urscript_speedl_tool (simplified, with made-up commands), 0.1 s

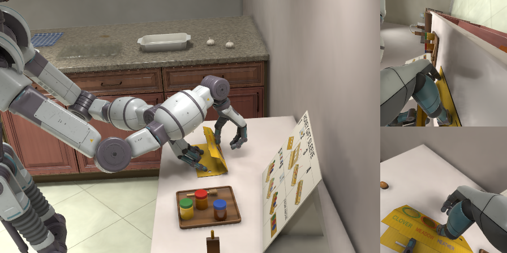R 81 879 1577, -33 94 2, 94 33 10, 40, tips 22 29 153, 30 89 155, 6 89 154. L -21 942 1548, 75 65 6, -10 2 99, 72, tips 13 5 152, 18 -121 154, 8 -54 92. Camera 1815, -3 45 89, 100 7 0

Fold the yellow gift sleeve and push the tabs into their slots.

right: speedl(in_tool([-0.003, 0.112, -0.025, -0.38, 0.00, 0.02]), a=5)
right: rq_move(169)
right: set_thumb([0.000, 0.000, 0.000])
right: set_index([0.000, 0.000, 0.000])
right: set_middle([0.000, 0.000, 0.000])
left: speedl(in_tool([0.001, 0.000, -0.001, 0.00, 0.00, 0.00]), a=5)
left: rq_move(105)
left: set_thumb([0.013, 0.001, -0.005])
left: set_index([0.010, -0.001, 0.000])
left: set_middle([0.000, 0.000, 0.000])
